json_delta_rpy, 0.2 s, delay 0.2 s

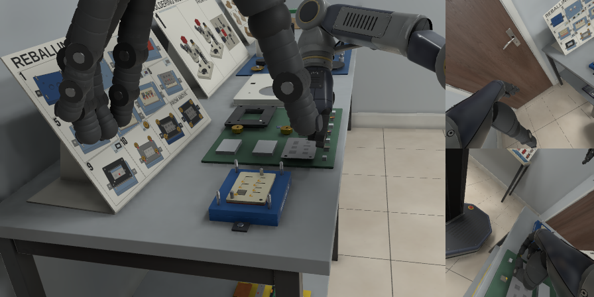R 347 -248 39, 0 -1 -100, 0 100 -1, 1, tips 17 36 106, 18 58 108, 7 45 65, -10 41 58, -22 41 52. L 362 289 303, 0 0 -100, -100 0 0, 96, tips 15 12 123, 21 -106 124, 4 -106 125, -13 -107 122, -28 -104 102. Base. Camera 272 521 390, 30 -86 -41, -95 -29 -9

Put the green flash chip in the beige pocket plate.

{"right": {"position": {"x": 22.8, "y": 30.4, "z": 5.5}, "rotation": {"roll": 0.6, "pitch": 0.1, "yaw": 0.1}, "grip": 0.00}}
